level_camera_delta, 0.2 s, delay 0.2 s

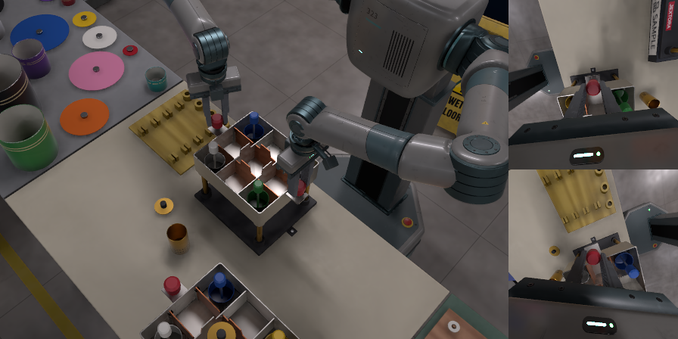R -95 1066 906, 0 100 0, 97 0 24, 33. L 116 1066 691, 0 100 0, -72 0 -69, 33. Base. Camera 2111, 0 82 57, 100 -1 0

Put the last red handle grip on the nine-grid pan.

R500511501500500499490 L501513498500500500490 B500500500
